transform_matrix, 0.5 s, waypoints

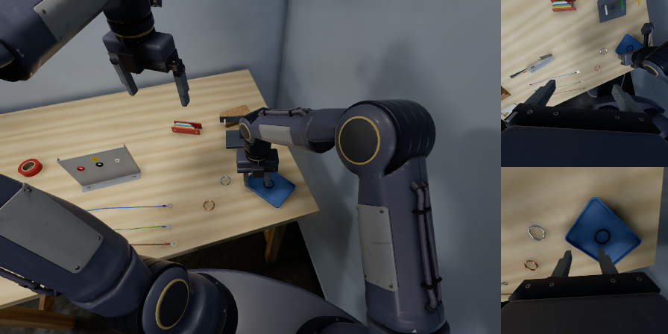R 439 117 50, -7 -3 -100, 32 -95 0, 49. L 400 324 361, 0 0 -100, 0 -100 0, 110. Camera 42 22 705, 55 16 -82, 28 -96 0
right matrix: 0.944 0.322 -0.071 0.439 0.321 -0.947 -0.025 0.117 -0.076 0.001 -0.997 0.050; gripper: 0.049
left matrix: 1.000 0.000 -0.002 0.400 0.000 -1.000 -0.001 0.324 -0.002 0.001 -1.000 0.361; gripper: 0.110

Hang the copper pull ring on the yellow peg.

right matrix: 0.947 0.321 0.000 0.346 0.321 -0.947 0.001 0.240 0.001 -0.001 -1.000 0.039
left matrix: 1.000 0.000 -0.001 0.400 0.000 -1.000 -0.001 0.324 -0.001 0.001 -1.000 0.361
